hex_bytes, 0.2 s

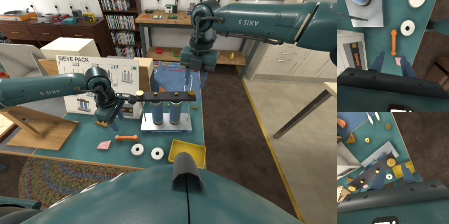R 98 301 408, 1 100 -1, 93 -1 -37, 44. L -203 436 321, 0 100 0, -22 0 -98, 44. Base. Head 6 49. Camera 1371, 0 75 66, 100 0 0

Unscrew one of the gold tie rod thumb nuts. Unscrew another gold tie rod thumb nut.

8017F28038008008009A58457595D38008069BE9A2800800800800800
